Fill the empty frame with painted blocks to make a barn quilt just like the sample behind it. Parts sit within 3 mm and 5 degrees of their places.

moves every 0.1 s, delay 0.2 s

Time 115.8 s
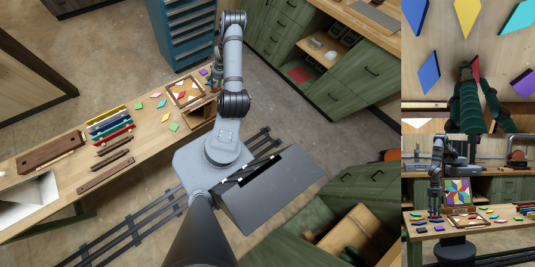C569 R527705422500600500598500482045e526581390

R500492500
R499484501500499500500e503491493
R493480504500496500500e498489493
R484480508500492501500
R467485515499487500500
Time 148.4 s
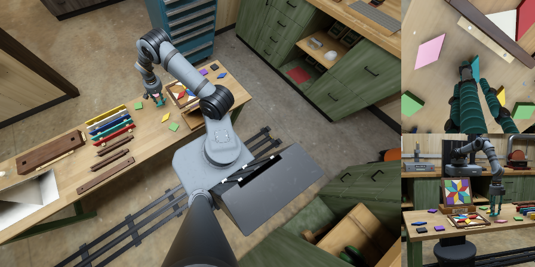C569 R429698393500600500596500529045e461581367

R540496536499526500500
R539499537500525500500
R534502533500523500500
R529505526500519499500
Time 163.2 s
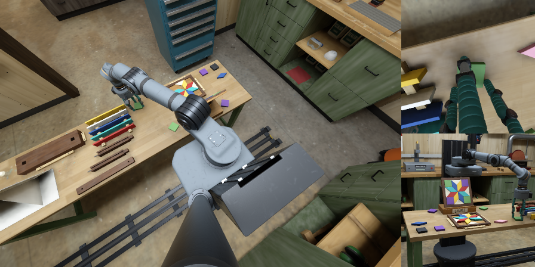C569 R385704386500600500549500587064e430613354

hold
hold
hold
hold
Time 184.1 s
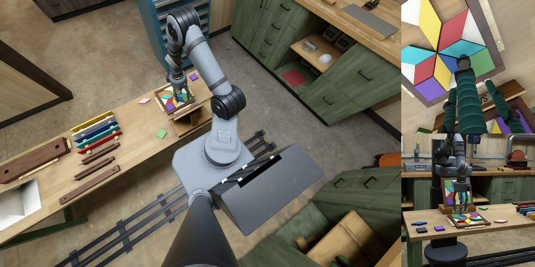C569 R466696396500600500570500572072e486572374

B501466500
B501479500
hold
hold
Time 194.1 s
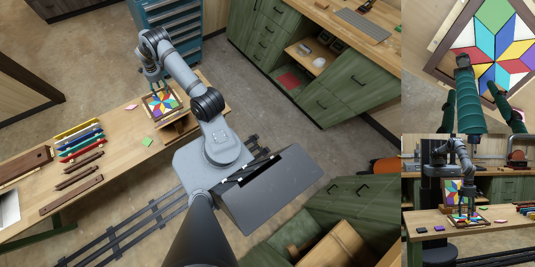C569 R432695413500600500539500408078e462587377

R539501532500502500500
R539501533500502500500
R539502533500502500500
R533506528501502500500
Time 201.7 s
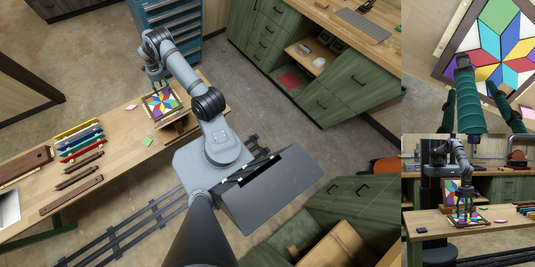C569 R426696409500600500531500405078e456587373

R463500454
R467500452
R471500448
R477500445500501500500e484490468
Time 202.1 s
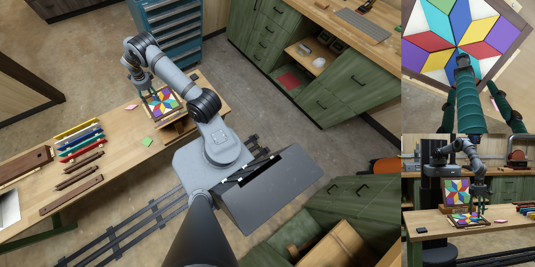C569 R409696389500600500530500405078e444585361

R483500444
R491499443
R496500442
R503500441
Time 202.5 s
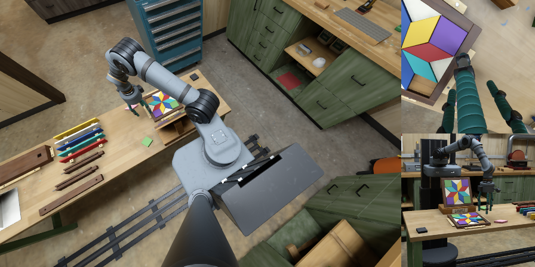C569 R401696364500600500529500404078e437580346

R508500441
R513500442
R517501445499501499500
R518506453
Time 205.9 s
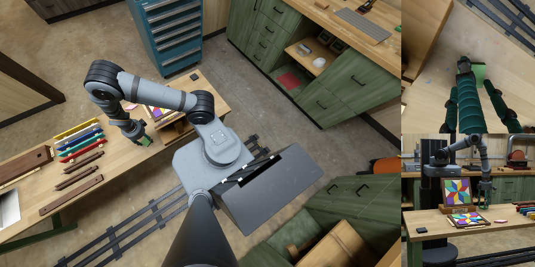C569 R409701321500600500529500404064e433574319

R489485535500485500500
R486491548500482500500
R486496555500479500500
R488499556500479500500
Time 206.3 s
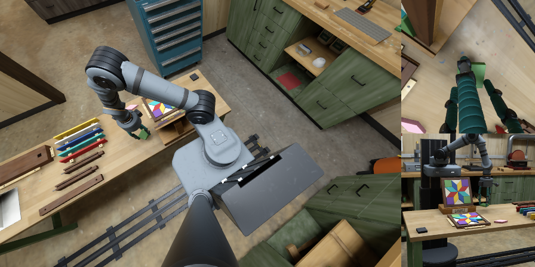C569 R405695335500600500549500413064e436571329

R491500556500479500500
R492500557501478501500
R495500558501479501500
R498500558501479501500
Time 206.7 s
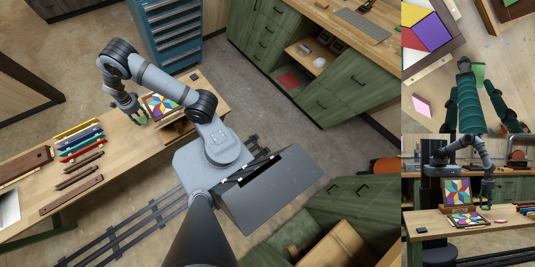C569 R401694360501600499575499434064e437578344

R500500557501479501500
R501501555501479501500
R503503549501481501500
R504505541501484500500
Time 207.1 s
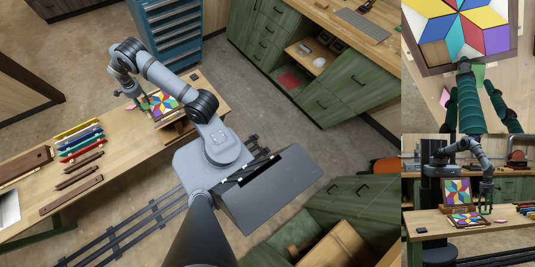C569 R402694385500600499592499461064e440587358

R503507527501489500500
R501507516501494500500
R500504506501497500500
hold
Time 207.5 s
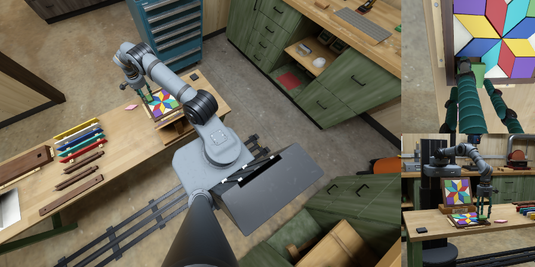C569 R403697398501600499597499478064e442596364

R500500500
hold
hold
R500502500
R500504501
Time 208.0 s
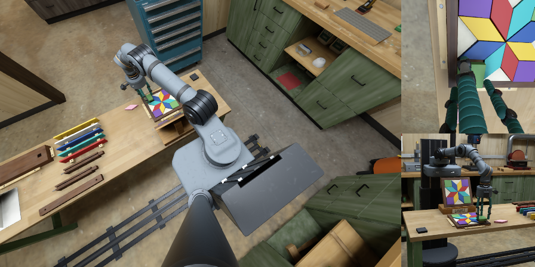C569 R403697399501600500598499479064e442596364

R499505501
R500505500
R501504499
R503502500
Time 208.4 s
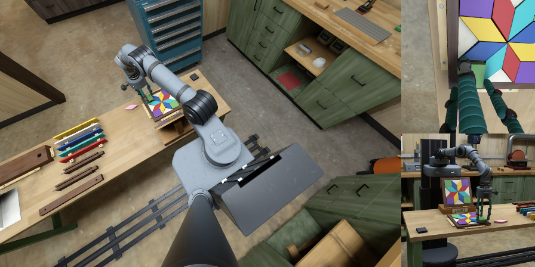C569 R403699399501600500598499479064e441598365

hold
R501501500
R500502499
R500503500
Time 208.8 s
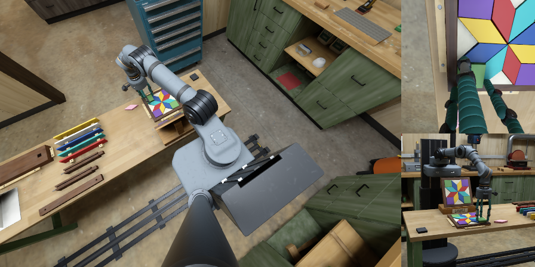C569 R404700399500600500598500479064e442598365

R500503500
R500502500
hold
R499500500
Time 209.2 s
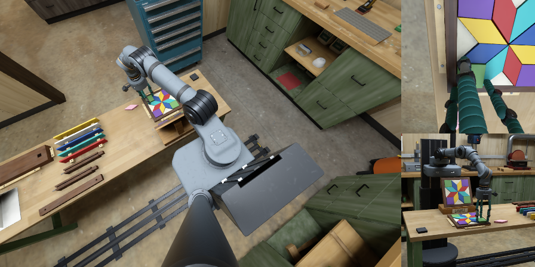C569 R404701399501600500598499479064e442599365

hold
R500500500
R501500500500500501510
R500500500500500501508
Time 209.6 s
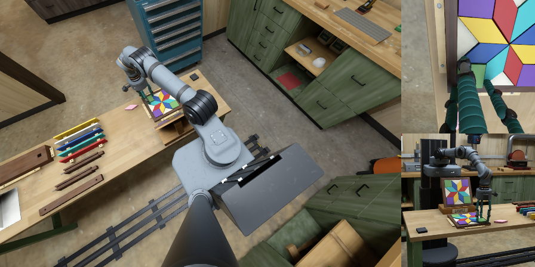C569 R404701399501600500598499479064e442599365

hold
hold
R500500500
hold
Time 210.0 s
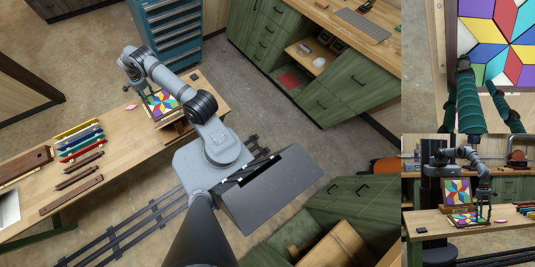C569 R404701399500600500598500479072e442599365

hold
R500494500
R501488500500500500540
R505482498500499500540
R509476495500500500540
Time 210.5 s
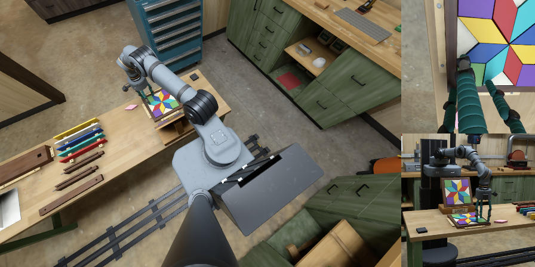C569 R404699399500600500598500479072e443596365

R515468492500500499540
R521463489499500499540
R524460487499500500535e524459493
R525461486e526462491
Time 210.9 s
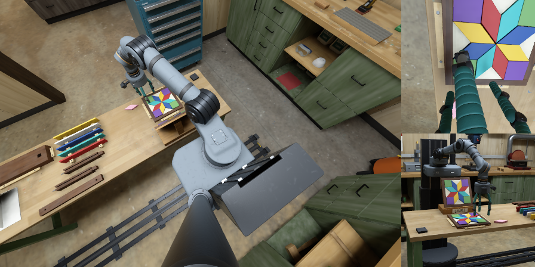C569 R409688396500600501598500479098e448581363

R523466488
R518472490
R512480493
R508488495
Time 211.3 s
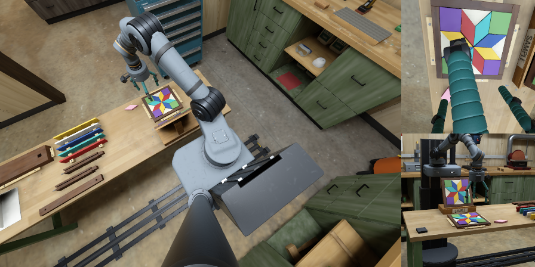C569 R419671391499600501598502479128e459565358

R504495498
hold
hold
R500500500500500499500
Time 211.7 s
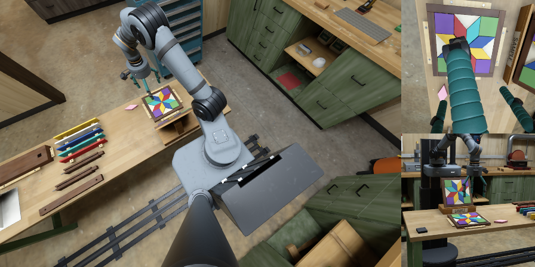C569 R422667389499600500598501479128e461563357

hold
hold
hold
hold
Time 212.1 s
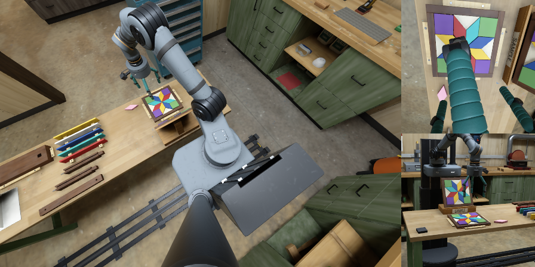C569 R422667389500600500598500479128e460563357

hold
hold
hold
hold
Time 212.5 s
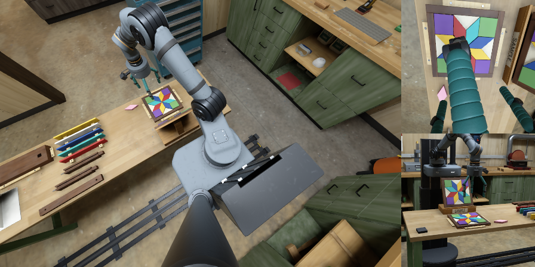C569 R422667389500600500598500479128e460563357

hold
hold
hold
hold
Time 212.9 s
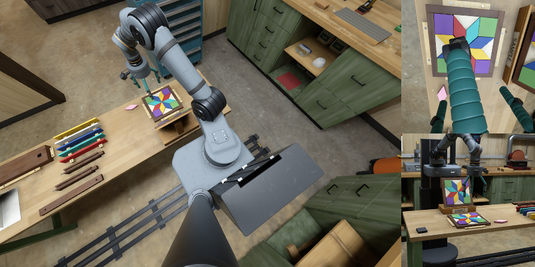C569 R422667389500600500598500479128e460563357

done
